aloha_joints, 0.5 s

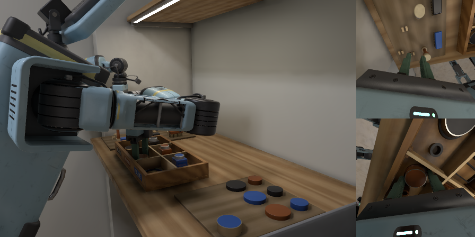R joints 110 15 -87 113 80 -95 -24, 382 1 32, 0 0 -100, 84 54 0, 59. L joints 139 63 -99 105 -80 95 2, 491 353 154, 0 0 -100, -64 -77 0, 24. Torso joints 351. Base. Camera -85 -843 358, 59 78 -19, 79 -61 -4
[2.422, 1.099, -1.725, 1.835, -1.403, 1.658, 0.042, 0.22, 1.918, 0.253, -1.516, 1.980, 1.404, -1.650, -0.422, 0.54, 0.351, 0.000, 0.000, 0.000]

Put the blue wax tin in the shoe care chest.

[2.422, 1.099, -1.725, 1.835, -1.403, 1.658, 0.042, 0.22, 1.985, 0.251, -1.436, 1.996, 1.503, -1.715, -0.404, 0.54, 0.351, 0.000, 0.000, 0.000]
